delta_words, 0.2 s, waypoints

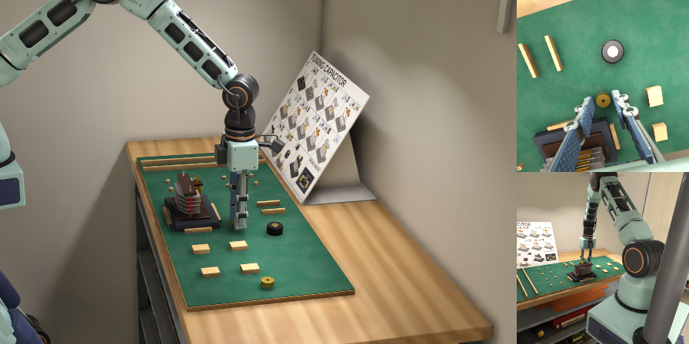R -17 808 1701, 0 100 0, 25 0 -97, 35. Base. Camera 851, 1 38 92, 100 -3 0

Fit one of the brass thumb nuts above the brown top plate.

R down 6 tipaway 0 B500500500
